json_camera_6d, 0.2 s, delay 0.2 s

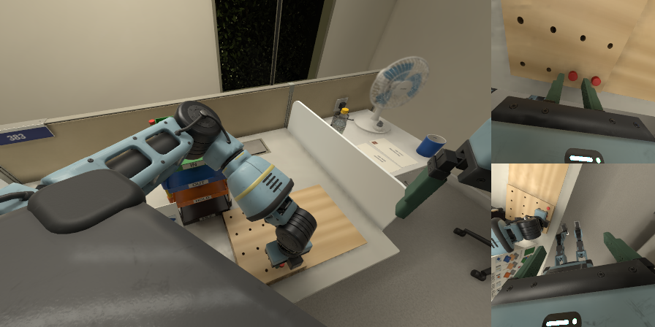R 251 77 215, 0 72 69, 84 37 -38, 110. L 111 291 564, 0 71 71, 94 -25 25, 34. Base. Head 32 44. Camera 659, 0 -72 -69
{"right": {"position": [0.251, 0.077, 0.215], "rotation": [0.535, -0.586, 0.608, 0.845, 0.372, -0.385], "gripper": 0.110}, "left": {"position": [0.111, 0.291, 0.564], "rotation": [-0.354, -0.661, 0.661, 0.935, -0.252, 0.249], "gripper": 0.034}, "base": [0.000, 0.000, 0.000], "head": [0.560, 0.768]}

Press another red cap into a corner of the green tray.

{"right": {"position": [0.251, 0.077, 0.214], "rotation": [0.535, -0.586, 0.608, 0.845, 0.372, -0.385], "gripper": 0.110}, "left": {"position": [0.111, 0.304, 0.578], "rotation": [-0.354, -0.662, 0.661, 0.935, -0.251, 0.249], "gripper": 0.034}, "base": [0.000, 0.000, 0.000], "head": [0.559, 0.768]}
